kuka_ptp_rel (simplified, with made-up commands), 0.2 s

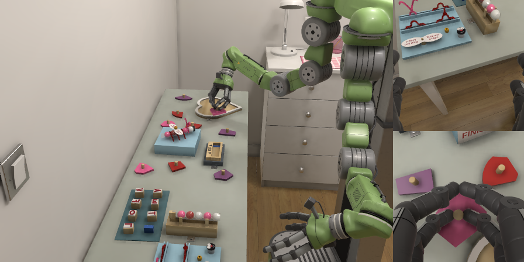R joints 49 0 45 62 106 -152 62, 460 -399 97, 34 55 -76, 84 -54 -1, 0, tips 18 -5 146, 18 8 146, -18 12 147, -18 -13 147. L joints 76 11 34 59 115 -139 57, 388 564 139, 76 -40 -52, -48 -88 -3, 126, tips 18 74 147, 18 -74 147, -18 -74 147, -18 74 147. Torso joints 666. Base. Camera 648 1430 899, -5 -89 -45, -100 6 -1

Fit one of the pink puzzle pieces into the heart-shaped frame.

R: PTP_REL {A1 3.72, A2 9.29, A3 -2.67, A4 -10.96, A5 1.19, A6 -3.67, A7 -5.75}
L: PTP_REL {A1 0.01, A2 0.22, A3 -0.54, A4 0.31, A5 0.01, A6 0.00, A7 -0.01}
